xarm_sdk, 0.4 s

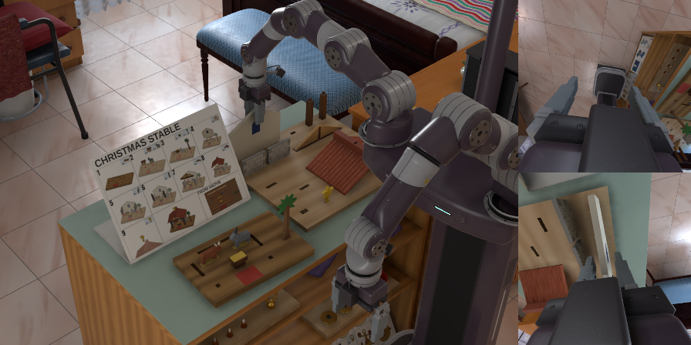R 47 -699 150, 0 0 -100, -3 -100 0, 36. L 509 143 293, 0 0 -100, 0 -100 0, 94. Base. Camera 1380 829 1523, -52 -59 -62, -75 66 0
right.set_servo_cartesian([46.7, -698.9, 150.1, 180.0, -0.1, -1.7])
right.set_gripper_position(328)
left.set_servo_cartesian([509.5, 143.4, 293.5, -180.0, 0.1, 0.0])
left.set_gripper_position(850)
base.move(0.0, 0.0, 0.0)

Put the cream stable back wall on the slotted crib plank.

right.set_servo_cartesian([46.4, -698.5, 123.5, 179.5, -0.1, -1.7])
left.set_servo_cartesian([509.7, 143.7, 293.3, -180.0, 0.0, 0.0])
